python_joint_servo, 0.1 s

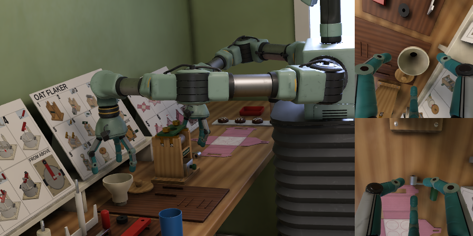R joints 94 39 -104 101 -109 81 -104, 508 -155 57, 3 17 -99, 80 -60 -8, 46, tips 0 -31 147, 27 15 146, -27 15 146. L joints 98 30 -101 52 -114 107 28, 644 304 134, 0 0 -100, 76 65 0, 106, tips 0 62 147, 53 -31 147, -52 -30 147. Torso joints 376. Base. Camera 17 1798 670, 27 -93 -25, -96 -25 -9
right.servo_j([1.637, 0.672, -1.822, 1.767, -1.907, 1.409, -1.822])
right.gripper.move(0.046)
right.move_thumb(0.000, -0.031, 0.147)
right.move_index(0.027, 0.015, 0.146)
right.move_middle(-0.027, 0.015, 0.146)
left.servo_j([1.702, 0.531, -1.765, 0.910, -1.994, 1.860, 0.482])
left.gripper.move(0.106)
left.move_thumb(0.000, 0.062, 0.147)
left.move_index(0.053, -0.031, 0.147)
left.move_middle(-0.052, -0.030, 0.147)
torso.move(0.376)
base.move(0.000, 0.000, 0.000)

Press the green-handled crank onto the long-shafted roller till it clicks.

right.servo_j([1.592, 0.673, -1.829, 1.766, -1.941, 1.373, -1.766])
right.move_index(0.027, 0.016, 0.146)
left.move_middle(-0.053, -0.030, 0.147)
